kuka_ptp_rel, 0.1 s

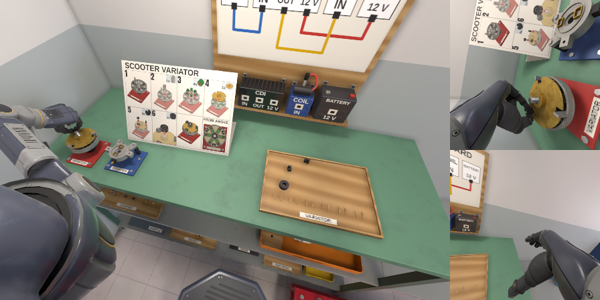R joints 97 50 -26 130 71 -100 27, 339 -408 1130, 46 15 -87, 81 -46 36, 96, tips 15 -12 123, 21 106 124, 4 106 125, -13 107 122, -28 104 102. L joints 64 53 8 50 36 -80 -105, 427 715 894, 25 43 -87, -90 44 -3, 7, tips 15 -29 124, 16 -57 126, 7 -45 62, -10 -43 55, -22 -42 50. Torso joints 568. Base. Head 18 52. Camera 104 24 1422, 59 19 -78, 31 -95 0

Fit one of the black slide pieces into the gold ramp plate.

L: GRIP(0.0)
L: SET_thumb({thumb_x -0.8, thumb_y 3.5, thumb_z 1.0})
L: SET_index({index_x -0.6, index_y -3.3, index_z 1.2})
